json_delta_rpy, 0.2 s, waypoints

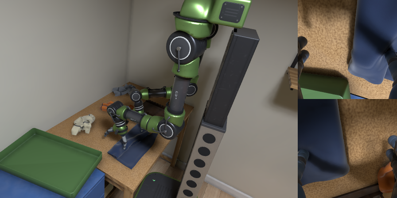R 361 -43 54, 27 -3 -96, 95 -13 27, 126, tips 0 -72 145, 12 70 147, -12 70 147. L 387 156 57, 26 -4 -96, -95 14 -26, 124, tips 0 71 146, 12 -69 146, -12 -70 146. Base. Camera -36 956 939, 25 -81 -52, -92 -37 13

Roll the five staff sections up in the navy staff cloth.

{"right": {"position": {"x": 12.5, "y": -2.0, "z": -1.2}, "rotation": {"roll": -0.2, "pitch": -0.9, "yaw": 0.0}, "grip": 0.97, "thumb": {"thumb_x": 0.0, "thumb_y": 3.5, "thumb_z": 1.4}, "index": {"index_x": 0.0, "index_y": -0.3, "index_z": -0.1}, "middle": {"middle_x": 0.0, "middle_y": -0.7, "middle_z": 0.0}}, "left": {"position": {"x": 12.6, "y": -1.6, "z": -1.3}, "rotation": {"roll": -0.1, "pitch": -0.7, "yaw": 0.0}, "grip": 0.97, "thumb": {"thumb_x": 0.0, "thumb_y": -1.7, "thumb_z": 0.7}, "index": {"index_x": 0.0, "index_y": -0.3, "index_z": -0.1}, "middle": {"middle_x": 0.0, "middle_y": -0.4, "middle_z": -0.1}}, "base": {"forward": -0.1, "left": 0.1, "turn_left": 0.0}}
